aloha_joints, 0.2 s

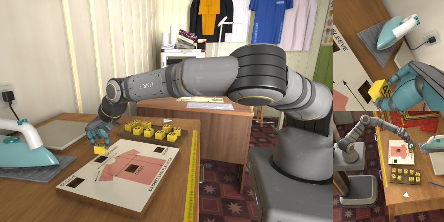R joints -55 66 -73 84 -113 -38 153, 626 59 65, -1 -23 -97, 100 -2 0, 13, tips 13 21 105, 12 58 105, 6 37 56. Torso joints 537. Base. Camera 277 535 347, 26 -92 -29, -96 -27 0
[-0.955, 1.148, -1.268, 1.461, -1.968, -0.666, 2.664, 0.17, 0.013, 0.021, 0.105, 0.012, 0.058, 0.105, 0.006, 0.037, 0.056, 0.537, 0.000, 0.000, 0.000]

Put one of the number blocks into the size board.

[-0.961, 1.200, -1.276, 1.431, -1.975, -0.669, 2.758, 0.00, 0.013, 0.027, 0.104, 0.013, 0.052, 0.104, 0.006, 0.037, 0.057, 0.537, 0.000, 0.000, 0.000]
